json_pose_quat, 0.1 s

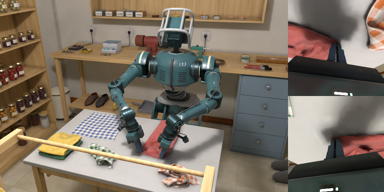R 596 -57 818, 2 29 -96, -100 0 -2, 4. L 608 63 818, 1 -27 -96, 100 0 1, 4. Base. Camera 1702 356 1661, -86 -30 -41, -32 95 -2
{"right": {"position": [0.596, -0.057, 0.818], "rotation": [0.110, -0.701, 0.698, 0.097], "gripper": 0.004}, "left": {"position": [0.608, 0.063, 0.818], "rotation": [0.101, 0.700, 0.700, -0.095], "gripper": 0.004}, "base": [0.000, 0.000, 0.000]}

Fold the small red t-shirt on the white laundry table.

{"right": {"position": [0.594, -0.058, 0.815], "rotation": [0.108, -0.702, 0.698, 0.098], "gripper": 0.005}, "left": {"position": [0.605, 0.063, 0.813], "rotation": [0.097, 0.700, 0.701, -0.097], "gripper": 0.006}}
